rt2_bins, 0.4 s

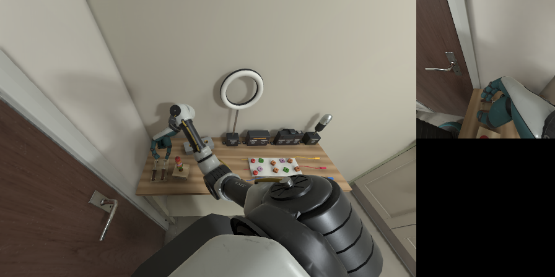R 476 -94 178, -48 38 -79, 68 73 -6, 30, tips 15 24 125, 24 69 125, 6 69 125, -10 40 66, -22 39 60. Base. Head -36 47. Camera 57 -50 697, 55 -39 -74, -59 -81 0

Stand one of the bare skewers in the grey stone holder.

0 154 162 77 110 124 151 177 128 128 128 128 128 128 128 128 128 128 128 128 128 128 128 128 128 128 128 128
